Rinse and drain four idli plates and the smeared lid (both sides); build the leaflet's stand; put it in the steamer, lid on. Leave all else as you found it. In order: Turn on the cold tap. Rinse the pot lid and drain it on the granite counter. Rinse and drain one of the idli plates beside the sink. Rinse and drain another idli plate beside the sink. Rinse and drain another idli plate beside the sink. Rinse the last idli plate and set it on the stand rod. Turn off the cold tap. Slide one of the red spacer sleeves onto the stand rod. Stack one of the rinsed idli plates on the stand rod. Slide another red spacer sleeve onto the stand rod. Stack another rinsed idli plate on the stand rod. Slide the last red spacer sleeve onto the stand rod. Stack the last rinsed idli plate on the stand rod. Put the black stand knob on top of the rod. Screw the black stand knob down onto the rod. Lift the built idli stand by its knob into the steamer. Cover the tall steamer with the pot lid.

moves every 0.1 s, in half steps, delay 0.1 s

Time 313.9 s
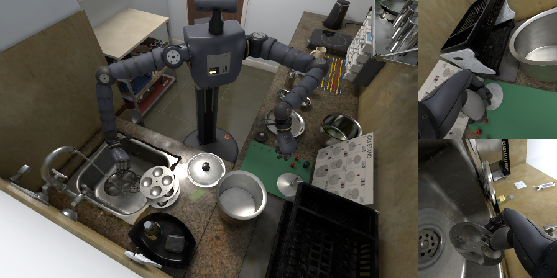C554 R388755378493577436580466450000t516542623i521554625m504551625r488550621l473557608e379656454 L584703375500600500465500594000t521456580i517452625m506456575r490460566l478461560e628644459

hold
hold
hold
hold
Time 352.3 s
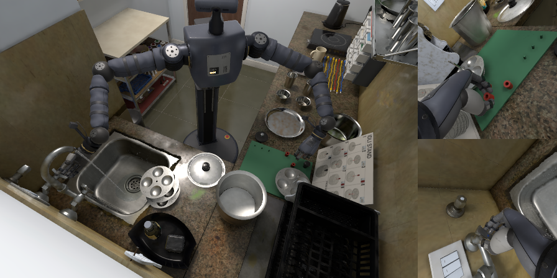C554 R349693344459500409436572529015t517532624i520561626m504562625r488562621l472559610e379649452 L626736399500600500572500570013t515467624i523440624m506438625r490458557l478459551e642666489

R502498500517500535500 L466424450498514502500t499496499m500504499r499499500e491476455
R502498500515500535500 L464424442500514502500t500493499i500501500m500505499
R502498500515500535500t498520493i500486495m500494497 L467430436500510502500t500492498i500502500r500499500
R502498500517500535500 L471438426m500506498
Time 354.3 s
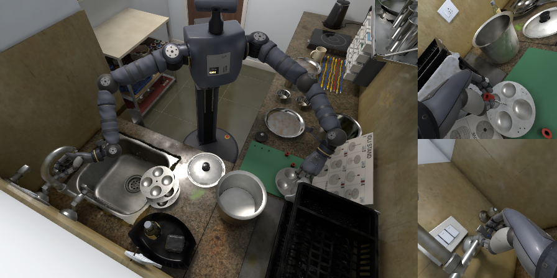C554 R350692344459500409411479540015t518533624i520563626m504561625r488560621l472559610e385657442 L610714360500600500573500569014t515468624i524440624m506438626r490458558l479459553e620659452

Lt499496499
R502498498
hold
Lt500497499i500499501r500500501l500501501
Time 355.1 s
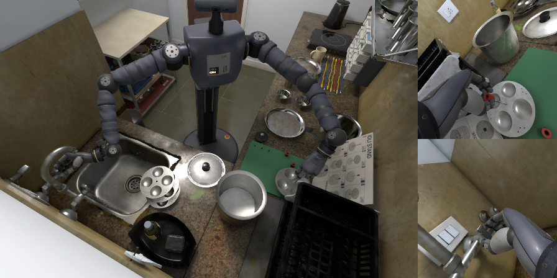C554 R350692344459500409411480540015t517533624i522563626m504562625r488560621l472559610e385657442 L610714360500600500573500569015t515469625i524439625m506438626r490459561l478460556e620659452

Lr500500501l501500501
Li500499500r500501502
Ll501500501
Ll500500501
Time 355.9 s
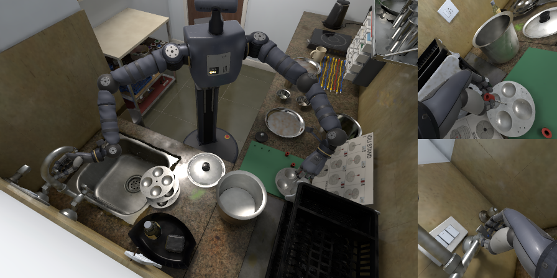C554 R350692344459500409411480540015t517533624i522563626m504562625r488560621l472559610e385657442 L610714360500600500573500569016t515469625i524438625m506438626r490460564l479461558e620659452

hold
hold
hold
hold
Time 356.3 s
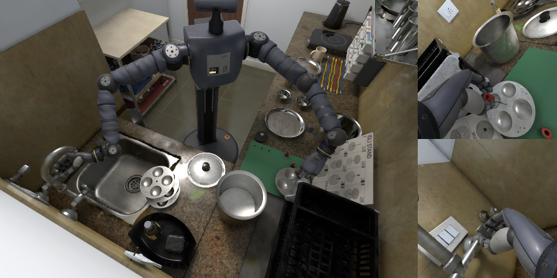C554 R350692344459500409411480540015t517533624i522563626m504562625r488560621l472559610e385657442 L610714360500600500573500569016t515469625i524438625m506438626r490460564l478461558e620659452

hold
hold
hold
hold
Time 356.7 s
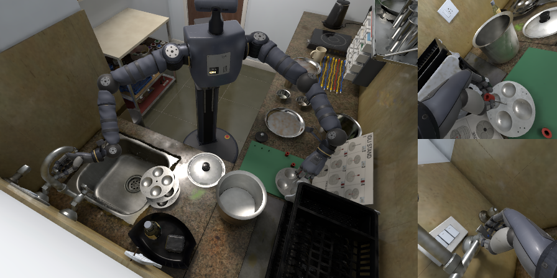C554 R350692344459500409411480540015t517533624i522563626m504562625r488560621l472559610e385657442 L610714360500600500573500569016t515469625i524438625m506438626r490460564l478461558e620659452

Lr500500501
hold
hold
Rt494514495i499486495m501496499 L502504502
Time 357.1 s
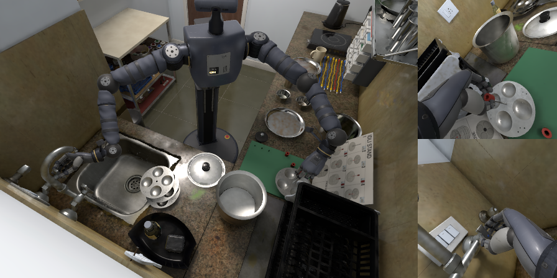C554 R350692344459500409411480540015t517533624i522563626m504562625r488560621l472559610e385657442 L610714360500600500573500569016t515469625i524438625m506438626r490460565l478461559e620659452

Rt497506499i500495499m500499500 L504510504
Rt500499500i500501500m500501500r500501500l500501500 L504514504
Rt500498500i500502500m500502500r500502500l500502500 L502516500
Rt500497500i500503500m500503500r500504500l500504500 L502524500
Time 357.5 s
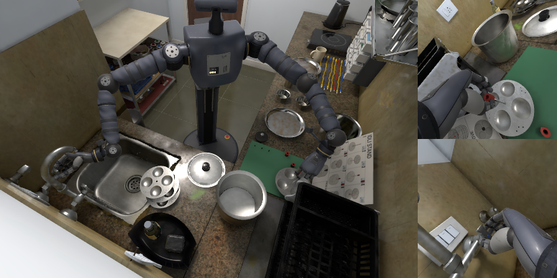C554 R350692344459500409411479540019t518531624i522566626m504563625r488561621l472559610e385657442 L610716361500600500573500569016t515469625i524438625m506438626r490460565l478461559e620660452

R504500504t499496500i500503500m500504500r500505500l500505500 L500534500
R512500525t499494500i500505499m500506500r500506500l500511500 L500542500e489514493
R522500551t498495500m500506500r500505501 L500546500e487514493
R526502560500498498500i499502499m500502500 L500548500
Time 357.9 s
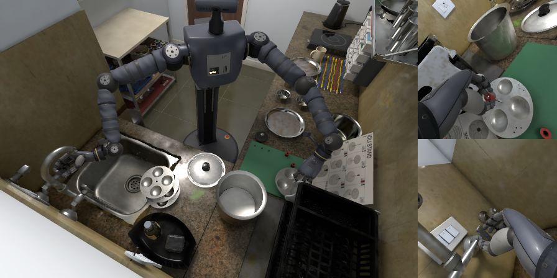C554 R352692349459500409411479540030t517525624i522570626m504570625r488568621l472569610e383655445 L610725360500600500573500569016t515469625i524438625m506438626r490460565l478461559e618664451

R526504558498494494500i499499500r499502501 L500550502
R523508548497488488500 L500548500
R521514541497482484500 L500546500
R521518535496476478500 L500534500
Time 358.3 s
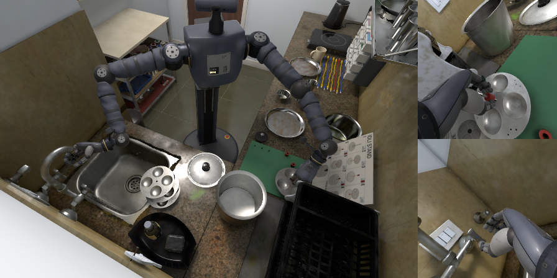C554 R358694360467502406407487533030t516524624i521569626m504570625r487569622l472571610e379651454 L610735360500600500573500569016t515469625i524438625m506438626r490460565l478461559e613669449

R522522531496474474500 L500524500
R522524529498474474500
R524526528500472474500
R526528526502472472500
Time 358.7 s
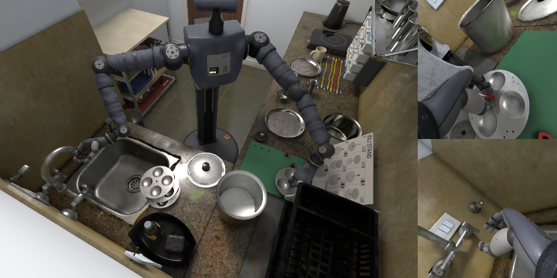C554 R363699366486505401401506514030t516524624i521569626m504569625r487569622l472571610e376645462 L610738360500600500573500569016t515469625i524438625m506438626r490460565l478461559e611670448

R528530526502474472500
R528532526504476472500e494484532 L500500500
R530532524506476472500e494486534
R532532522506476470500
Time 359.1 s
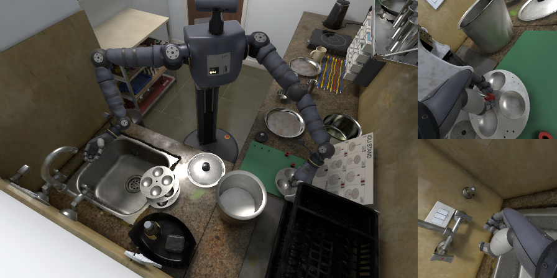C554 R370706371506508401404527497030t516524624i521569626m504569625r487569622l472571610e375641469 L610738360500600500573500569016t515469625i524438625m506438626r490460565l478461559e611670448

R532534522508476469500
R530536522510476471500
R529534520512478471500
R529532518514480471500
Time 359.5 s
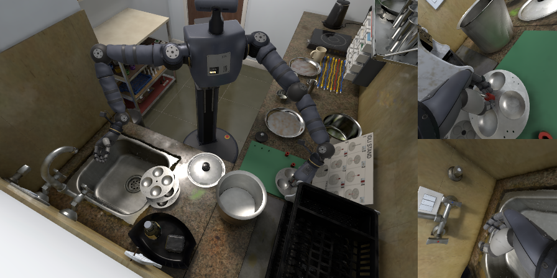C554 R378714375525511404414548483030t516524624i521569626m504569625r487569622l472571610e375638473 L610738360500600500573500569016t515469625i524438625m506438626r490460565l478461559e611670448

R529532518514480471500
R527528516516482471500
R525526514520484473500
R525524512522484472500
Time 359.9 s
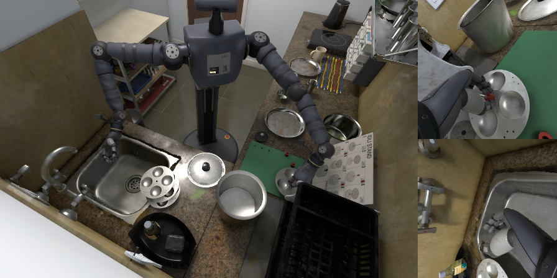C554 R385720379540515410429568480030t516524624i521569626m504569625r487569622l472571610e375637476 L610738360500600500573500569016t515469625i524438625m506438626r490460565l478461559e611670448

R525522512524486474500
R523520510526488476500
R525518508528488476500
R527518506530490478500
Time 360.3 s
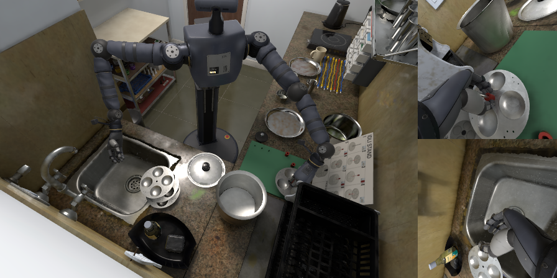C554 R390725382552523418445583489030t516524624i521569626m504569625r487569622l472571610e375636478 L610738360500600500573500569016t515469625i524438625m506438626r490460565l478461559e611670448

R528518504531492482500
R532520504533492484500
R534520502535494485500
R536522501535496489500
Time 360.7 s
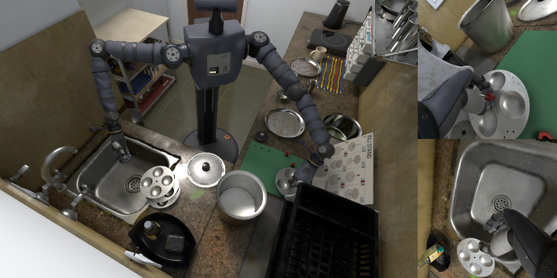C554 R397729383559535428456590507030t516524624i521569626m504569625r487569622l472571610e376631469 L610738360500600500573500569016t515469625i524438625m506438626r490460565l478461559e611670448

R540524501535496491500e511492453
R542524501536496493500
R544526497536498495500
R549540482526500498500
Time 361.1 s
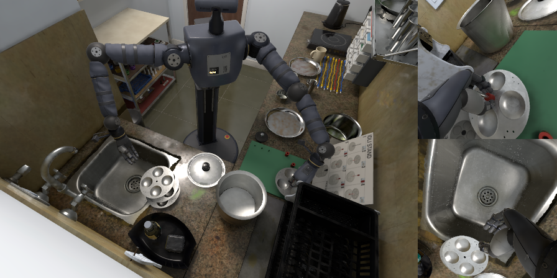C554 R406736383563549440460587530030t516524624i521569626m504569625r487569622l472571610e378632460 L610738360500600500573500569016t515469625i524438625m506438626r490460565l478461559e611670448

R552552466514500499500
R536540471
hold
hold
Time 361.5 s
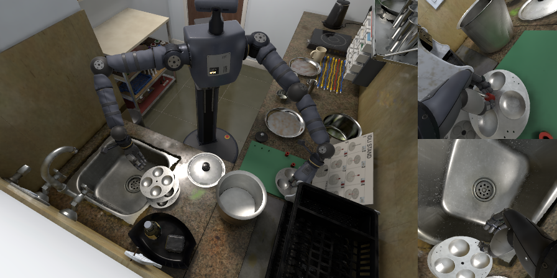C554 R413743378563553444461585535030t516524624i521569626m504569625r487569622l472571610e378645456 L610738360500600500573500569016t515470625i524438625m506438626r490460565l478461559e611670448

Lt500498499
hold
L500500500
hold
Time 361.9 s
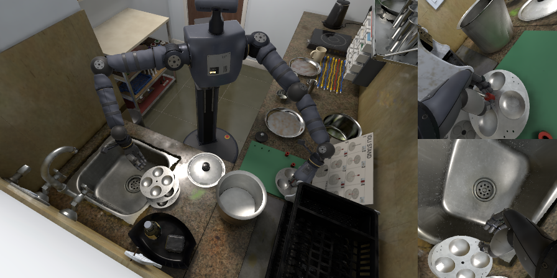C554 R413743379563553443461585535030t516524624i521569626m504569625r487569622l472571610e378644456 L610738360500600500573500569016t515469624i524438625m506438626r490460565l478461559e612670448

Lm500502499
Lt500497500i500501500r500500499l501500499
Lt500497499r500500498
Lt500496499m500503499l500500498
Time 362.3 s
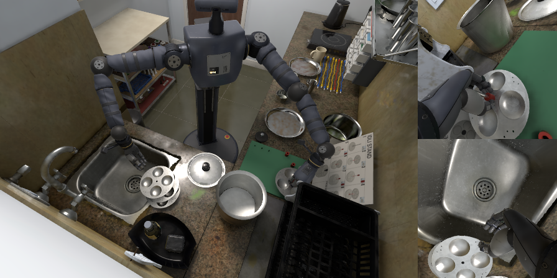C554 R413743379563553443461585535030t516524624i521569626m504569625r487569622l472571610e378644456 L610738360500600500573500569015t515469625i524439625m506438625r490460564l479461558e612670448

Lt500497499r500500498
Rt499503500i500497500m500498500r500497500l500497500 Lt500498500m500502500
R512504493t499505500i500495500m500495500r500495500l500495500 Lt500499500m500501500r500499500l501500500
R525510484t500501500i500499500m501500500 Lt500501500i500499500m500499500r500500501l501500501
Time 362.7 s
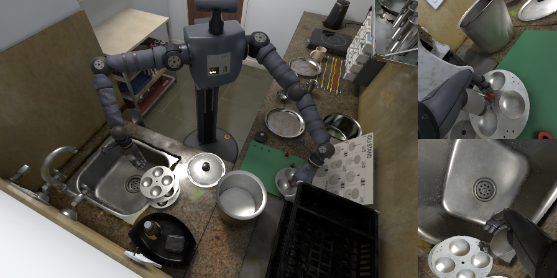C554 R414743378563553443461585535026t515526624i521567626m504568625r487567622l472569610e378645456 L610738361500600500573500569015t515469625i524439625m507438626r490460562l479461557e612670448

R529510480t501507499i500496499m500498500 Lt500502500i500498500m500498500
R525504480t500502500i500498500 L500498500t500503500i500496500m500497500
R521502482t501510498i500494499m500496499 L500464500t500504500i500495500m500496500
R519500483500500502500t499499500i501500500m500498500 L502420500t500507500i500492500m500492500r500500501l500500501
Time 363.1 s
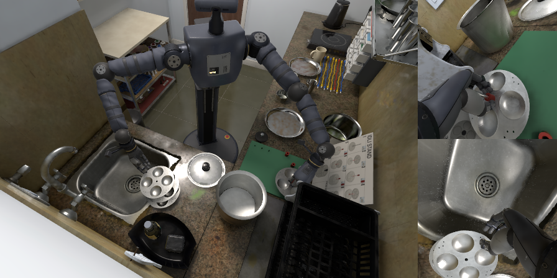C554 R420745374563553444461585535018t515531624i521563625m504565625r487565622l472567610e379652454 L610736360500600500573500569022t515472625i524436625m507435626r490460563l479461557e613669449

R519498485i500501500 L504396504500498500500i500493500r500500502
R519498485 L509396507502496502500l500500502e540444521
R513500489 L532416522502486502500
L561438540502476504500m500500499
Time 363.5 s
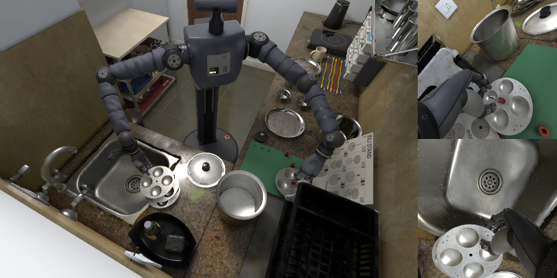C554 R423745371563553444460585535019t515530624i521564625m504564625r487564622l472567610e380657453 L613715362499600500569500572034t515477625i524429625m507429626r490460565l479461559e623659455

L580460556502472504500
L586468560500474500500
R502498502 L587474562498476498500
L580478560498480498500r500500501e543484573
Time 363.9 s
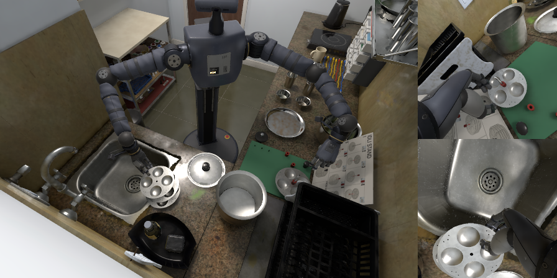C554 R423745371563553444460585535020t515530624i521564625m504564625r487564622l472567610e380657453 L631707375499600500554501584034t515478625i524429625m507429625r490460565l479461559e636655471

L553488540500488498500e525484544
L521494517e509492513
hold
hold
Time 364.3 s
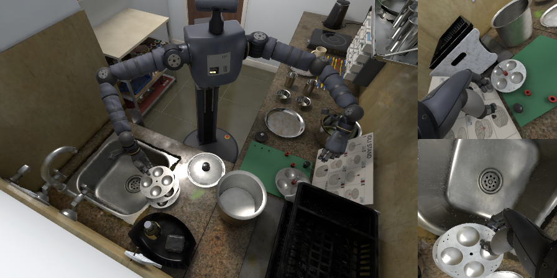C554 R423745371563553444460585535020t515530624i521564625m504564625r487564622l472567610e380657453 L638706380500600500549500587034t515478625i524429625m507429625r490460566l479461560e639653477

hold
L500500500
hold
hold
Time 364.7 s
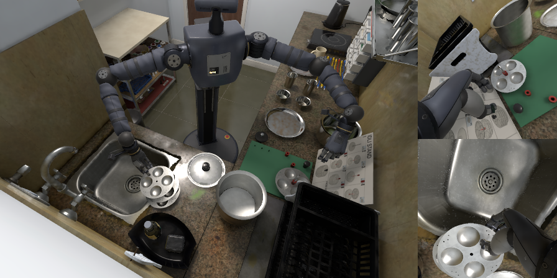C554 R423745371563553444460585535020t515530624i521564625m504564625r487564622l472567610e380657453 L638706380500600500549500587034t515478625i524429625m507429625r490460566l479461560e639653477

R500500500
hold
hold
Rt500501500i500498500m500498500r500497500l500496500
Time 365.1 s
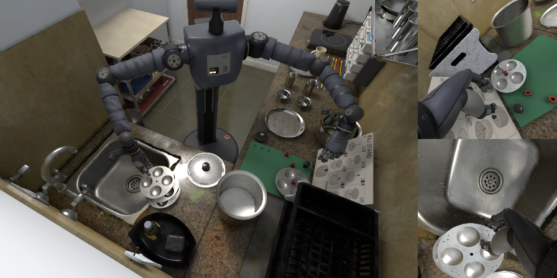C554 R423745371563553444460585535020t515530624i521564625m504564625r487564622l472567610e380657453 L638706380500600500549500587034t515478625i524429625m507429625r490460566l479461560e639653477

Rt500504500i500496500m500495500r500494500l500494500
Ri500495500l501494500
Ri500495500m500495500r500494500l501494500
Rt500503500i500495500m500495500r500494500l500494500
